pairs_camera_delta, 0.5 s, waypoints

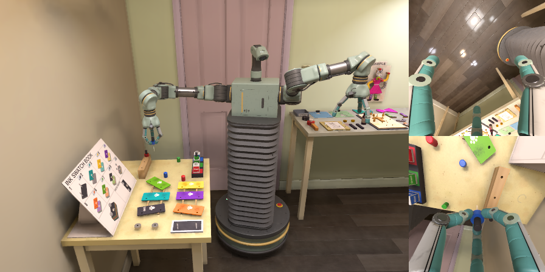R -277 29 1502, 4 92 39, -95 -9 30, 19, tips 0 -16 145, 15 9 146, -16 10 145. L 690 -98 1282, 4 92 40, -97 -7 25, 142, tips 0 82 147, 71 -41 147, -71 -41 147. Base. Camera 777, -4 -92 -39

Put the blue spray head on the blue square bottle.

R: position x=+125 y=-2 z=+30 rotation rx=-2.0 ry=-59.1 rz=-25.5 grip=-14 thumb thumb_x=+0 thumb_y=+18 thumb_z=-10 index index_x=-23 index_y=-14 index_z=-15 middle middle_x=+23 middle_y=-14 middle_z=-15 | L: position x=+0 y=+0 z=+0 | base forward=+0 left=+0 turn_left=+0.0
